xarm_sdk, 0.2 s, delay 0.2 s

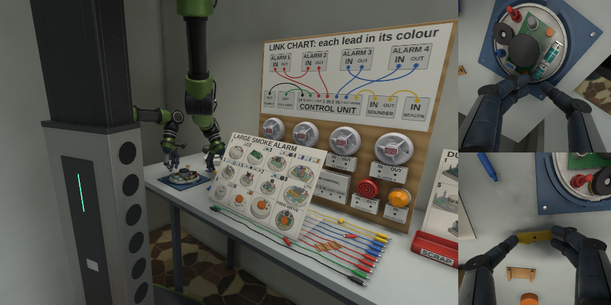R 455 -114 49, 0 0 -100, 32 95 0, 51, tips 0 -35 145, 12 34 147, -12 32 146. L 346 74 73, 13 1 -99, -99 -11 -13, 15, tips 0 17 146, 12 -16 147, -12 -15 147. Base. Camera -607 -623 474, 89 37 -27, 39 -92 1
right.set_servo_cartesian([455.0, -113.7, 48.7, -179.9, -0.2, 161.1])
right.set_gripper_position(343)
right.move_thumb(0.0, -34.8, 145.4)
right.move_index(11.5, 34.0, 146.5)
right.move_middle(-11.5, 32.5, 146.4)
left.set_servo_cartesian([345.5, 73.8, 72.9, -172.5, -0.4, -83.7])
left.set_gripper_position(103)
left.move_thumb(0.0, 16.6, 145.7)
left.move_index(11.5, -16.1, 146.6)
left.move_middle(-11.5, -15.3, 146.7)
base.move(0.0, 0.0, 0.0)

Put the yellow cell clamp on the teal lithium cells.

right.set_servo_cartesian([440.6, -95.9, 76.8, -185.0, 1.9, 140.9])
right.set_gripper_position(246)
right.move_thumb(0.0, -31.7, 145.5)
right.move_index(11.5, 31.0, 146.3)
right.move_middle(-11.5, 30.9, 146.2)
left.set_servo_cartesian([322.3, 109.1, 115.5, -165.3, -2.8, -84.5])
left.set_gripper_position(421)
left.move_thumb(0.0, 43.3, 145.8)
left.move_index(11.5, -41.9, 146.6)
left.move_middle(-11.5, -41.9, 146.7)
base.move(0.0, 0.1, 0.0)
